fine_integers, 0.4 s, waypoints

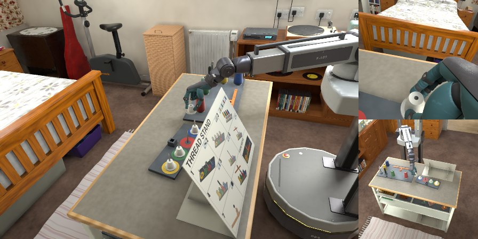R 713 360 117, 11 48 -87, 98 -21 1, 23, tips 15 28 122, 24 65 123, 6 68 123, -8 28 64, -17 31 56. Base. Camera 415 1202 703, 32 -74 -59, -94 -34 -8
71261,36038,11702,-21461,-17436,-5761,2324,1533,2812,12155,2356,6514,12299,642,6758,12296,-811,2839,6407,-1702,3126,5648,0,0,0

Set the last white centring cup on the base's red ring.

71896,40538,12530,-18172,-20221,-4929,825,1630,4128,11750,2268,5904,12164,603,5932,12027,-815,2869,6280,-1617,3100,5810,3,-5,2
